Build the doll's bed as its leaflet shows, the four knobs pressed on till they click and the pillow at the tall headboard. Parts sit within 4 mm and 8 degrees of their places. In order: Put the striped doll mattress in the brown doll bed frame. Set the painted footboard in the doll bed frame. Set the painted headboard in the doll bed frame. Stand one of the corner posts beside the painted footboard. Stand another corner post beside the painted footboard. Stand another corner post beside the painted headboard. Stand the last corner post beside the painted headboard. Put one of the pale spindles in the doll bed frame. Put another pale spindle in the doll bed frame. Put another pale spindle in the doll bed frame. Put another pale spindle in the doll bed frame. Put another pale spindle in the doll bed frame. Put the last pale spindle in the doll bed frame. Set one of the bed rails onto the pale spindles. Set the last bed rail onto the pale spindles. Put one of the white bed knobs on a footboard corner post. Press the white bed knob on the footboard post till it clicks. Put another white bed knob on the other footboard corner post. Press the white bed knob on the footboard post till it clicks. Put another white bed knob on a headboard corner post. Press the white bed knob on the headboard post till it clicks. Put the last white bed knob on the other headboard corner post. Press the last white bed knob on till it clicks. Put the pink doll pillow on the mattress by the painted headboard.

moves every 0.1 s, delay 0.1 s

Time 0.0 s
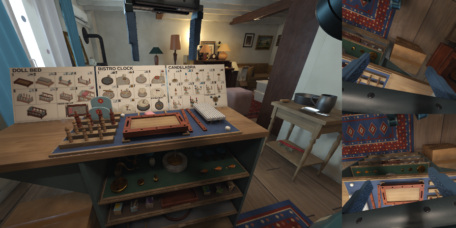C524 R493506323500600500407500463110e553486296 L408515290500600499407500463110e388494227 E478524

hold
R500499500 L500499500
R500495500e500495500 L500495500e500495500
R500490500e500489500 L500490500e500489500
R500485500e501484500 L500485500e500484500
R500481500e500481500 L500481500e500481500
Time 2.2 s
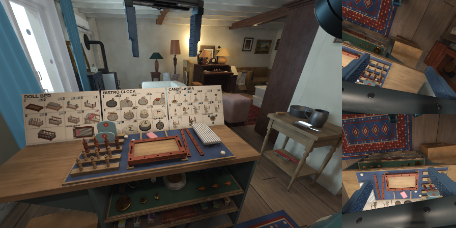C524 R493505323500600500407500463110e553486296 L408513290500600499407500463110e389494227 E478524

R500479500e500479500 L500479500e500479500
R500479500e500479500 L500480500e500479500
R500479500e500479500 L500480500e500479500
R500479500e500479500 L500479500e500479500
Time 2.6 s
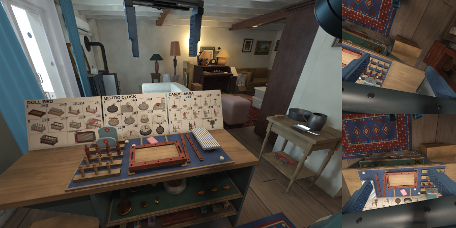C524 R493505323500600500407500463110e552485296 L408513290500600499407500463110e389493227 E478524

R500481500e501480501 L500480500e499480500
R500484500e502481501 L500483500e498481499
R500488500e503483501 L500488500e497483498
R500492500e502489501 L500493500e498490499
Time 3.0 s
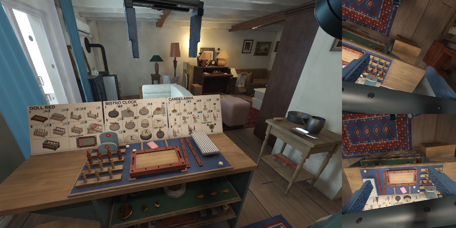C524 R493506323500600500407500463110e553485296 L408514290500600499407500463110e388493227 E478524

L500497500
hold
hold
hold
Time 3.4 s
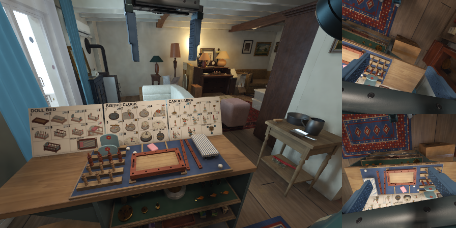C524 R493507323500600500407500463110e554486296 L408515290500600499407500463110e388495227 E478524

hold
B503498499
B511494496
B522488492
B533482488
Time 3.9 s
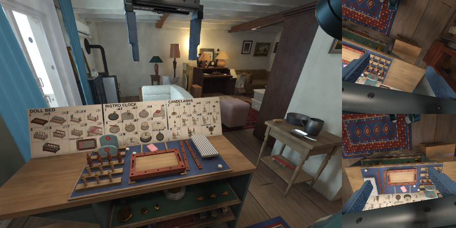C524 R493506323500600501407500463110e554486299 L408515290500600500407500463110e388495230 E478524

B541476485
B547472482
B552470481
B555469480
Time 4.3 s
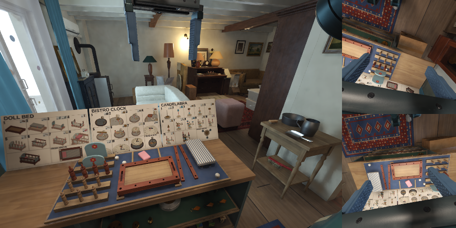C524 R493506323500600500407500463110e554486296 L408515290500600500407500463110e388495227 E478524

B556468479
B555468479
B552469481
B547472482
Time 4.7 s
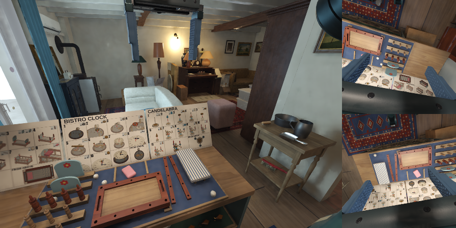C524 R493507323500600500407500463110e555486299 L408515290500600499407500463110e389495231 E478524

B541477485
B532482488
B523487492
B513493495
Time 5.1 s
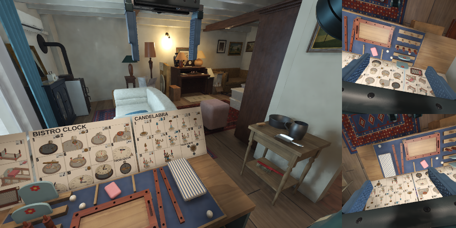C524 R493507323500600500407500463110e553486295 L408515290500600499407500463110e388494226 E478524

R500499497
hold
hold
hold
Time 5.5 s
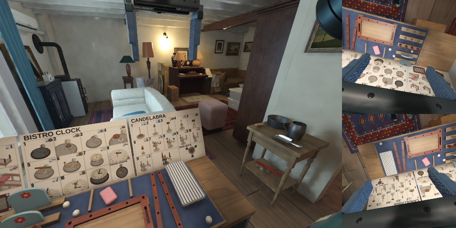C524 R493506323500600500407500463110e554486296 L408515290500600499407500463110e388495227 E478524

hold
hold
hold
hold
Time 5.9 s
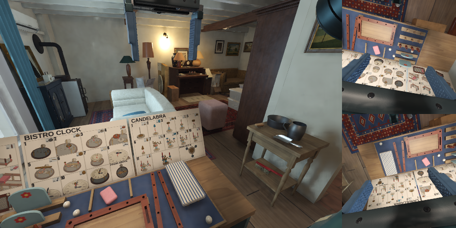C524 R493506323500600500407500463110e553486296 L408515290500600499407500463110e388495227 E478524

hold
E501501
E516513
E543535
E570556
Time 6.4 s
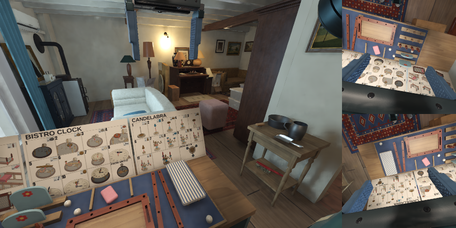C526 R496506323500600500406500466110e556486294 L410514293500600499406500466110e388494231 E480525

E580564
E567554
hold
hold
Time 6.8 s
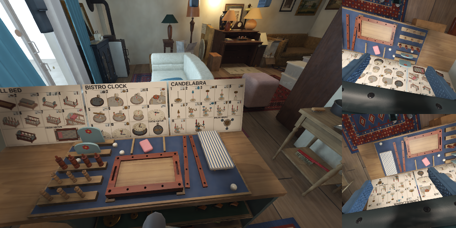C539 R523500320500600500400500493110e572480276 L432509315500600499400500494110e394489261 E496538

hold
hold
hold
hold
hold
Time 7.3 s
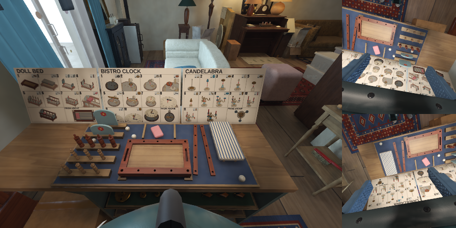C542 R529499319500600500400500499110e575479271 L438508319500600499400500500110e396487268 E500541

R504513504 L496511500
R507528508 L491524500
R511541513 L487535501
R513548515e523515505 L484542502e476519495
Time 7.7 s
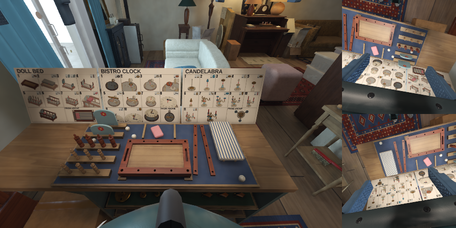C542 R531507321500600500400500499110e579481272 L435515319500600500400500500110e392490267 E500541

R514551515e522515505 L483546502e476521494
R514551515e520517507 L483546500e477522494
R514552515e518519508 L483546500e479523494
R514552515e516519509 L483546501e481523494
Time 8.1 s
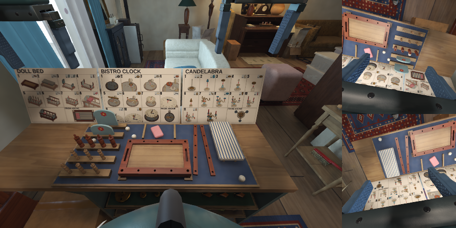C542 R537530327500600500400500499110e588488275 L428535319500600499400500500110e382499265 E500541

R514552515e514519509 L483545501
R514551516e512519509 L483545501501500500500
R514551516 L483546501
R514551515501501500500 L483546501
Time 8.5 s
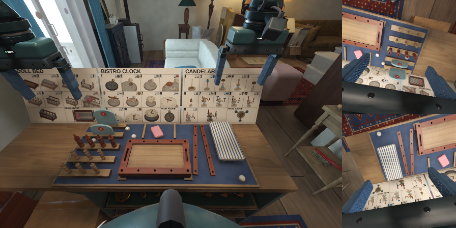C542 R543552334500600500400500499110e594497279 L421555320500600500400500500110e374509263 E500541

R514552515 L483546501
R514552515e505520511 L485543501
R514552515e505524512 L489535500e492519497
R514551515e506530513 L494525500e495515499
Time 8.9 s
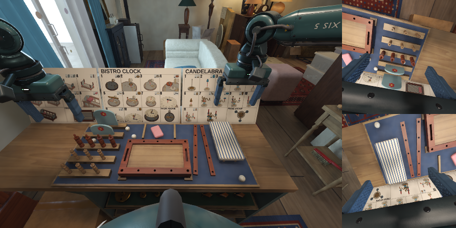C542 R549575340500600500400500500110e598506284 L414574320500600500400500500110e369519260 E500541

R515551515500500500500 L498513500
R515552515
R514552515e501532512 L500500500
R513550514e500532511
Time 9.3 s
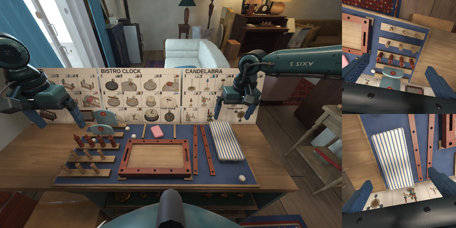C542 R556601348500600500400500500110e599523291 L413579320500600500400500500110e368523260 E500541

R510541510e499525508
R505529506
R502515503
hold
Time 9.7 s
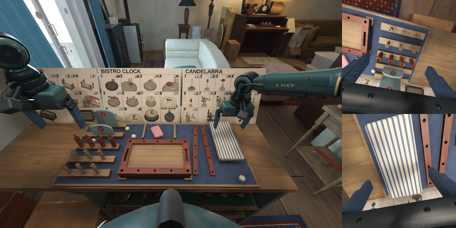C542 R559614350500600500400500500110e599530293 L413579320500600500400500500110e368523260 E500541

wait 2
R500500500
R500502500
R500512499
R500524497
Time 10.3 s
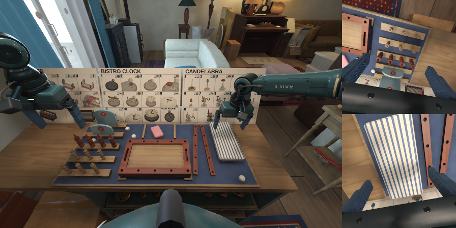C542 R559615351500600500400500500110e599532294 L413579320500600500400500500110e368523260 E500541

R500533497
R500534498
R500527498
R500517499
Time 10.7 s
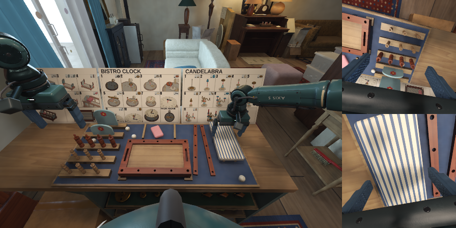C542 R559627349500600500400500500110e597537295 L413579320500600500400500500110e368523260 E500541

R500508500
hold
hold
R500500500500499500460
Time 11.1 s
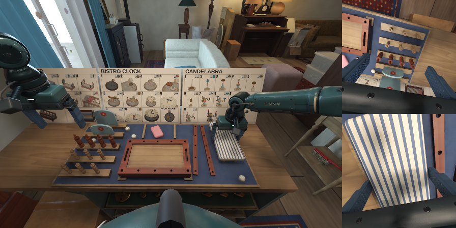C542 R559632349500600500400500500110e597540296 L413579320500600500400500500110e368523260 E500541

R500500500500499500460
R500500500500500500460
R500500500500500500490
R500500500500500500490
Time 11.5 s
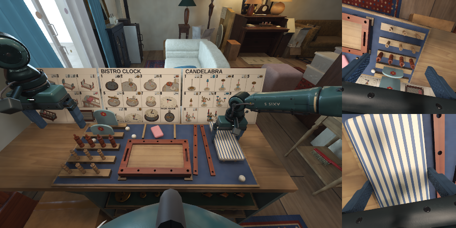C542 R559632349500600500400500499105e597540296 L413579320500600500400500500110e368523260 E500541

R500500500500500500490
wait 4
R499486500
R497472499500502500500e503481496
R488465497500507500500
R478467493500513500500
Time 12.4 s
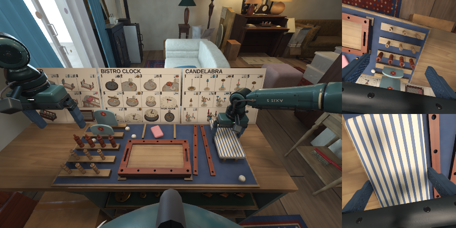C542 R558626349500600501400500500105e597536295 L413579320500600500400500500110e368523260 E500541

R471476492500516500500
R469487491500517500500
R468495490499518500500
R467498490500519500500
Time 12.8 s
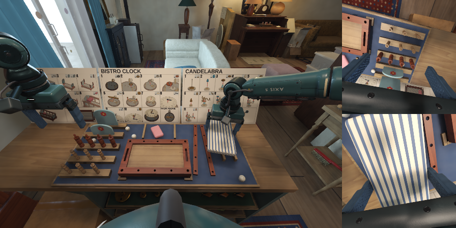C542 R547615346500600501402500522105e594529296 L413579320500600500400500500110e368523260 E500541

R467500490500518500500
R468501491500518501500e481495509
R468503490500518501500
R468503490500518500500
